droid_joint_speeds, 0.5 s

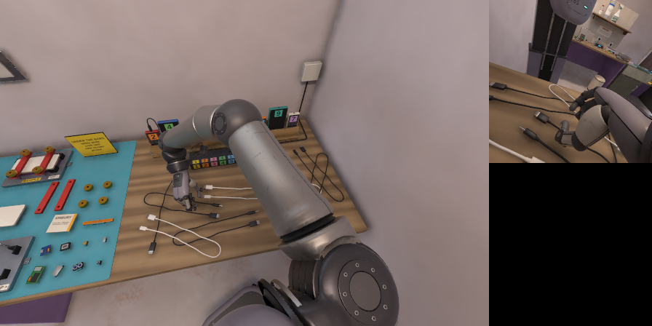R joints 105 10 28 66 -11 -87 -112, 428 -94 917, -34 -28 -90, -71 70 5, 12, tips 14 22 90, 15 57 92, 5 37 62, -8 34 55. Torso joints 818. Base. Head -35 52. Camera 113 -45 1483, 50 -36 -79, -58 -81 0

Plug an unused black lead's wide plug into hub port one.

[-0.08, 0.00, -0.02, 0.02, -0.01, 0.07, -0.01, 0.85, 0.000, 0.000, 0.000, 0.000, 0.000, 0.000, 0.000, 0.000, 0.000, 0.000, 0.000, 0.000, 0.000, 0.000, 0.000, 0.000, 0.00, 0.00]
